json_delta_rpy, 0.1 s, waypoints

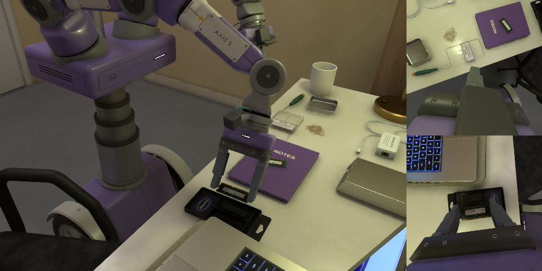R 627 -261 61, 2 -50 -87, -99 -11 4, 67. L 499 124 145, 44 -24 -86, -48 -88 0, 0. Camera 853 -723 512, -46 71 -54, 83 55 1

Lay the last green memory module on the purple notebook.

{"right": {"position": {"x": 12.3, "y": 84.7, "z": 1.7}, "rotation": {"roll": 0.2, "pitch": -1.3, "yaw": 7.4}, "grip": 0.68}, "left": {"position": {"x": 0.3, "y": 0.1, "z": -0.3}}}
